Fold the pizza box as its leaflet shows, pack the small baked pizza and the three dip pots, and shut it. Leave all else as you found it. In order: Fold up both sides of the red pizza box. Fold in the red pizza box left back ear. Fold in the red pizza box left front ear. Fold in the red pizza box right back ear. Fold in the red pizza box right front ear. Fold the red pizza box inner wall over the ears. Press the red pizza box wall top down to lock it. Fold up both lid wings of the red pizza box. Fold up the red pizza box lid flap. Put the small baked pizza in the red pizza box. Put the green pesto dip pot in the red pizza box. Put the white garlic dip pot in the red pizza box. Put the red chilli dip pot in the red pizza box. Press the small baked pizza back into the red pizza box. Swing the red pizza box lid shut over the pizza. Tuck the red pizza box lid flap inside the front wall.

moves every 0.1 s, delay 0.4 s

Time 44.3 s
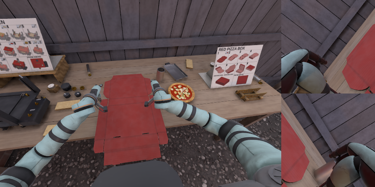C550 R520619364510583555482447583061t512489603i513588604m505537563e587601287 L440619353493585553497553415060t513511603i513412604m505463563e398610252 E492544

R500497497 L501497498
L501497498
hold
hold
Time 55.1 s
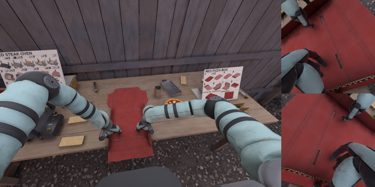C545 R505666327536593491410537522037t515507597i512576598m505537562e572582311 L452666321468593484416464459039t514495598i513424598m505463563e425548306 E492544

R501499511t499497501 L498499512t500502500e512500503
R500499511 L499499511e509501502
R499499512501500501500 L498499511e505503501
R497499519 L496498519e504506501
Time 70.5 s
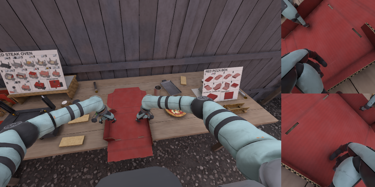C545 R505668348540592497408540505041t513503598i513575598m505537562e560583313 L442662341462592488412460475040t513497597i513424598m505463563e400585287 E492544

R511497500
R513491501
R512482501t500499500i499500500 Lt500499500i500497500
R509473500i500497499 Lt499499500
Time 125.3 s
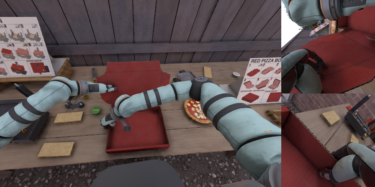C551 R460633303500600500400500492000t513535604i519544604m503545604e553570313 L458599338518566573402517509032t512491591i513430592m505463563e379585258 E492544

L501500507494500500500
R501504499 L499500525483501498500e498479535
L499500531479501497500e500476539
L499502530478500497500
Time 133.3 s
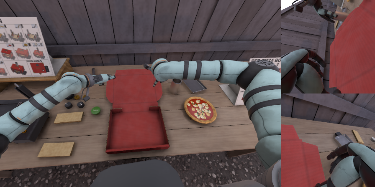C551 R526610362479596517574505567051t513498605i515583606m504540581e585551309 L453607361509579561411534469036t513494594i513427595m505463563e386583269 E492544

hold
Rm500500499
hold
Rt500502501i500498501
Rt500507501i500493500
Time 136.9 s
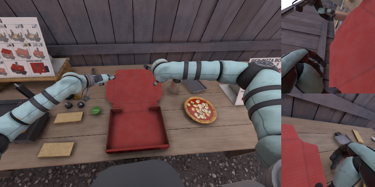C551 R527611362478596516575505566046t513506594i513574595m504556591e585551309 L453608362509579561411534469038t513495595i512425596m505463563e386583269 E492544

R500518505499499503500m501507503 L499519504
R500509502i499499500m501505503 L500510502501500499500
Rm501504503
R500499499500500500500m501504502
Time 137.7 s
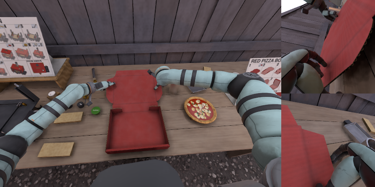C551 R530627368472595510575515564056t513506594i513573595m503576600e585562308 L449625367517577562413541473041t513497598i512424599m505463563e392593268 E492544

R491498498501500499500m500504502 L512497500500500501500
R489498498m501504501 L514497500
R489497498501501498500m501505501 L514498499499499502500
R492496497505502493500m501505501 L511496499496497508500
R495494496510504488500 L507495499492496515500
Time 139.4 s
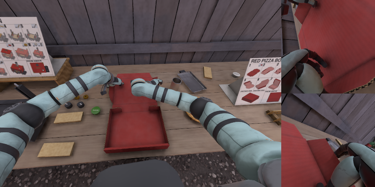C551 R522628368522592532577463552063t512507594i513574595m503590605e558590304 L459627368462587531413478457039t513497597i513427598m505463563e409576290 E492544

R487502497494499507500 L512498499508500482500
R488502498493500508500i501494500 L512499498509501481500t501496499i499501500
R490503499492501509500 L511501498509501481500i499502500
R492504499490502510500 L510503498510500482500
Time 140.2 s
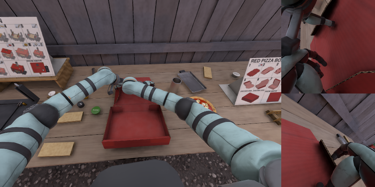C551 R510634368518597516577476559064t513507594i512578595m503590605e545589304 L471632371485594529409498459042t510498597i513423599m505463563e415582290 E492544

Rm505487504 Lt506500501
R502507501 Lt507501501
Lt507501501
L502506500t508501501
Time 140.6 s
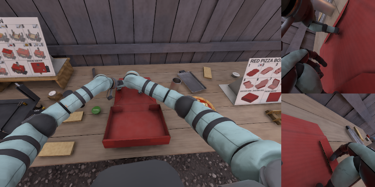C551 R507635368504600504580494560066t513506594i513572595m502597603e545588306 L473633371502592539410519460038t509494596i513424599m505463563e412589286 E492544

R500508500
Lt509501502
Lt510502502
hold
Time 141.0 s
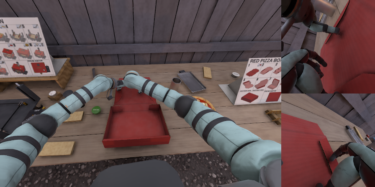C551 R507635369505600504580494560065t513506594i513571595m502596603e544588306 L473633372503592539411520460039t510495596i513424599m505463563e412589286 E492544

Lt511502502
R501507500498499503500 L501506500499500500500
R503504500502499497500 L499503500496500506500t512502501
R505500501507499491500 L498499500494500512500
R507496500509499490500 L496497500492500516500t511504501
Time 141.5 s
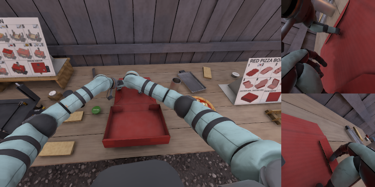C551 R507635369505600504580493560065t513506594i513571595m503596603e544588306 L473633372503592539410520460039t510496597i513424599m505463563e412589287 E492544

R508496499508500490500m502494501 L494495498492500517500t506503500
R509496498506500492500 L494496497492499518500t502502500
R509498498505500492500 L496497498491499518500t499501500
R510499499505500491500e498498500 L494498498491500518500t498500500
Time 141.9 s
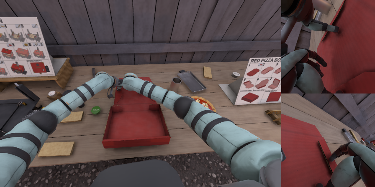C551 R508635368514599510579483559062t513506594i513570595m505589605e543588304 L472632371493594535409508460040t517496598i513424599m505463563e414585288 E492544

R512499499504500491500 L491498497493500516500t497499500
R518497500501501496500 L483497497
R523493500498501501500e520508497 L477494496500500500500t497498499
R517479500498500502500e515510495 L483480497t495498499
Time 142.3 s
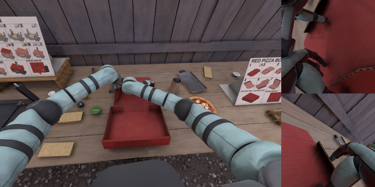C551 R512633368524595520576469557060t513505594i514571595m506584606e545590303 L468632370468592523411478460043t521499598i513424599m505463563e420577293 E492544

R508466499499499502500e506509494 L492466497500500498500
R504464495499495502500e505509493 L496463494501499496500
R503467492499490502500e511509493 L498466490502497492500
R504471490500483502500 L497472485503495488500t499500500
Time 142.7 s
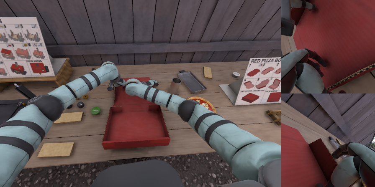C551 R519632369529593522575464556059t513505594i514570595m506584606e549592302 L460631369456588518414465462042t518498598i513424599m505463563e419575294 E492544

R504476488500478504500 L496477482504494484500
R504479486498476505500 L496480480504494482500
R504479485498475505500 L496480479504494482500
R505479486498475505500e546481501 L496480479504494482500
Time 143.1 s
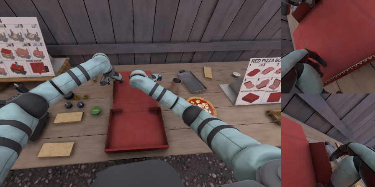C551 R522617367523595522571468563059t513505594i514570595m506584606e554597298 L458617367462591519413472459040t513497597i513424599m505463563e410569293 E492544

R504479487498477504500e542478500 L496482481504494483500
R502486491499486503500 L498489488502496489500
hold
R500499499499499500500
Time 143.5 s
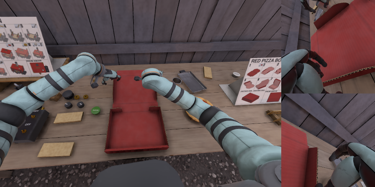C551 R523608362508596527546473584059t513505594i514570595m506584606e572595297 L457607359484596523413497450040t513497597i513424599m505463563e396572284 E492544

R500499500
hold
R499499500500499500500 L502499495500501500500
R493500507499495499500 L513502481497503500500
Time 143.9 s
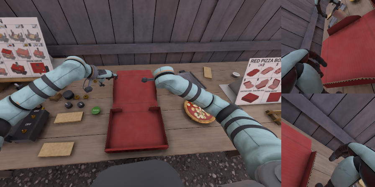C551 R524603359498596526528475593059t513505594i514570595m506584606e583589297 L456603354498597526417513446040t513497597i513424599m505463563e389574279 E492544

R487502516497492498500 L526505467493505500500
R484504520496490498500 L531506461492506500500
R483504521495490498500 L531507459492506500500
R483503521495490498500 L532507459491506500500
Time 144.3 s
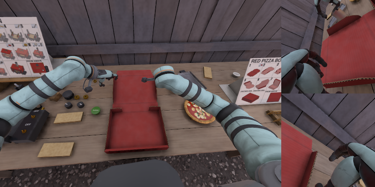C551 R523603359498597525527476593059t513505594i514570595m506584606e584589297 L457603354498597526417513446040t513497597i513424599m505463563e389574278 E492544

R483503521496489498500 L532507459491506500500
R483503520496489499500 L532507458491506500500
R484504520496490499500 L532508460492506500500
R488505519497493499500 L528516468494504500500
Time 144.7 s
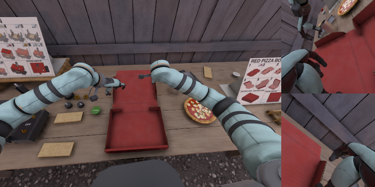C551 R517605368499598519514481597059t513505594i514570595m506584606e579584302 L469606338500599515413507452040t513497597i513424599m505463563e390575278 E492544

R494506517 L523526475497502500500
R497508516499499500500 L520531479
R499507515 L519532482
R500506513499500500500 L517532485
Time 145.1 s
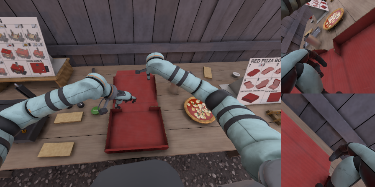C551 R509607377499599512498488599059t513505594i514570595m506584606e572580307 L483610319500600503409501459040t513497597i513424599m505463563e395577281 E492544

R500505510499500500500 L513530487
R499502505 L507526492
L502520497
L500511499
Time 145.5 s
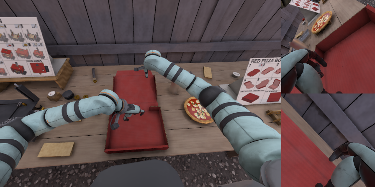C551 R508611385499600509495491599059t513505594i514570595m506584606e566578309 L492624310500600500408500461040t513497597i513424599m505463563e401587280 E492544

hold
hold
R501500500
Li501501500
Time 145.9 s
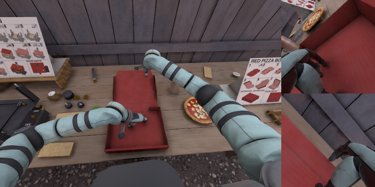C551 R507613388500600508495492600059t513505594i514570595m506584606e563577310 L496635307500600500408500461040t513497597i513424598m505463563e404595276 E492544

Lt501500501
R500500505498500500500
R499503514495500500500 Li501501501
R498507516494500500500
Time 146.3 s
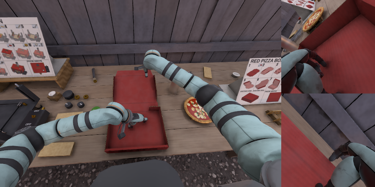C551 R508613388500600508495492600059t513505594i514570595m506584606e563577310 L496635307500600500408500461040t512497597i512424598m505463563e404595277 E492544

R499510513495500499500
R500512509496500499500
R500514506497500500500
R500513501498500500500 Lt500501501
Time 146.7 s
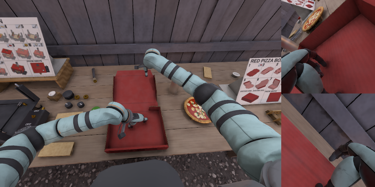C551 R507614391499600504495496600059t513505594i514570595m506584606e560575311 L496635307499600500408500460040t512497597i513424598m505463563e404594277 E492544

R500506494
R501502488501500500500 Li500501501
R502501486
R502500488505500501500e519508497
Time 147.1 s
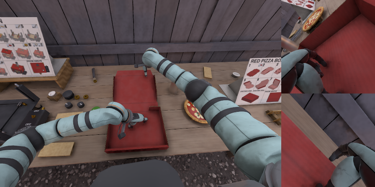C551 R507619395500600497495503600059t513505594i514570595m506584606e551573312 L496635307500600500408500460040t513497597i513424598m505463563e405594277 E492544

R501497491513500501500
R501495493518500501500
R500495493519500501500i499498500
R500498493520500501500
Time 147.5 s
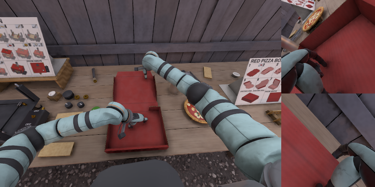C551 R507623392500600497495503600059t513505594i514570595m506584606e555576311 L496635307500600500408500460040t513497598i513424598m505463563e405594277 E492544

R500502493520500502500i499496500
R500509493517499502500t500498501
R500518493511499501500t500497501
R500522492
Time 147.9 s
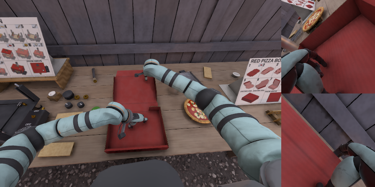C551 R508621390499598520495480598060t513507593i514574596m506584606e565581308 L496635307500600500408500461040t513497598i513425599m505463563e405594277 E492544

R500522490501500500500
R500519487498500499500
R501513484495500499500t500499500e503504497
R501508482492500500500t500500501
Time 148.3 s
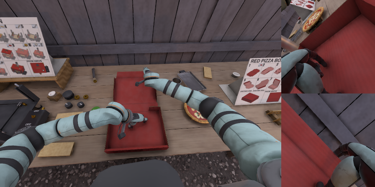C551 R508625388497591542495458591059t513508594i514574596m506584606e569589303 L496635307500600500408500461040t513497598i513425599m505463563e404594277 E492544

R501504483489500500500t500499500
R501504487490500499500
hold
R499500502501500500500t500497500 Lt501500500
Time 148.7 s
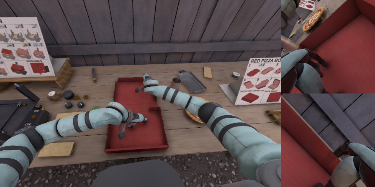C551 R508633383498592538495461592061t513506594i514575596m506585606e570593300 L496635307500600500408500461040t513497598i513425599m505463563e405594277 E492544

R499498510508500500500 Li501500500
R499497517509500500500
R499498519
R499499521498500500500
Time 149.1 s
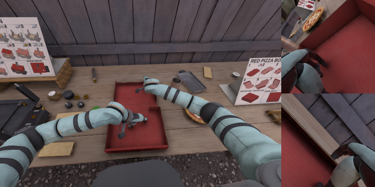C551 R508634379498596528495472596060t513507594i514575596m506585606e571592300 L496635307500600500408500461040t513497598i513425599m505463563e405594277 E492544

R499498521490500499500 Li499500500
R499497515489500499500 Li499500500
R499497506
R500497501
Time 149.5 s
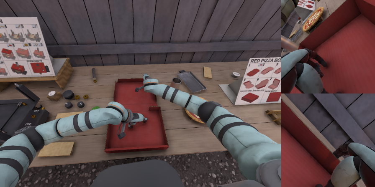C551 R508633385498593536495464593061t513504594i514571596m506584606e568592302 L496635307500600500408500461040t513497597i513424598m505463563e404594277 E492544

Li500500501
hold
R500492499e502494503 L497495500500499500500
R500479499 L493478502500497500500t501500501
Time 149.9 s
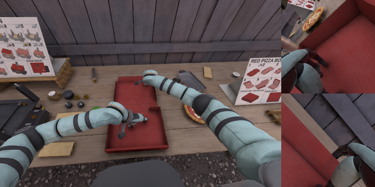C551 R507633391499597524495476597060t513504594i514570596m506583607e562586306 L496635307500600500408500461040t513497597i513424598m505463563e405594277 E492544

R500469498 L491463503500496499500
R501466497 L491458503500495500500t499500500e491479509
R502468491499500500500 L488460505500493500500e491479509
R506471482498499500500 L483466509499491500500e488479506
